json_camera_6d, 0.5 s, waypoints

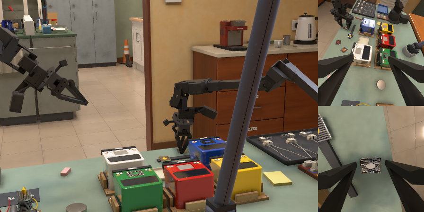R 75 138 1410, 0 97 24, -7 -24 97, 55. L -196 -12 1053, 74 58 35, 36 9 -93, 66. Camera 494, -2 -97 -25
{"right": {"position": [0.075, 0.138, 1.410], "rotation": [-0.998, 0.017, -0.065, -0.067, -0.241, 0.968], "gripper": 0.055}, "left": {"position": [-0.196, -0.012, 1.053], "rotation": [0.566, -0.813, 0.140, 0.361, 0.091, -0.928], "gripper": 0.066}}

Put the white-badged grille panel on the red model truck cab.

{"right": {"position": [0.075, 0.138, 1.410], "rotation": [-0.997, 0.014, -0.072, -0.073, -0.244, 0.967], "gripper": 0.040}, "left": {"position": [-0.196, -0.012, 1.053], "rotation": [0.565, -0.813, 0.140, 0.361, 0.091, -0.928], "gripper": 0.066}}
